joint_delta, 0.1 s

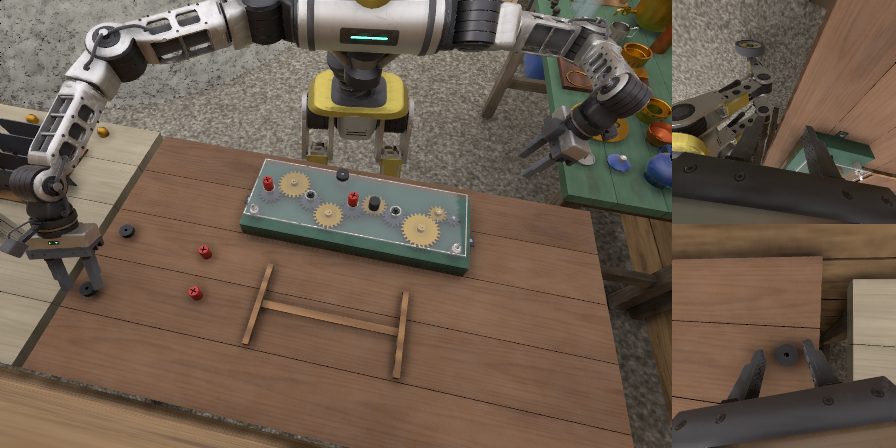R joints 86 67 -102 58 -71 46 -23, 565 -546 877, 52 6 -85, 11 -99 0, 48. L joints 130 110 -119 123 -74 99 -74, 260 373 947, -3 -37 -93, 100 -9 0, 48. Torso joints 379. Base. Camera 809 -50 1559, -51 0 -86, -4 100 2

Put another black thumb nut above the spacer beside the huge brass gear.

R476492503488512482487500 B500500500
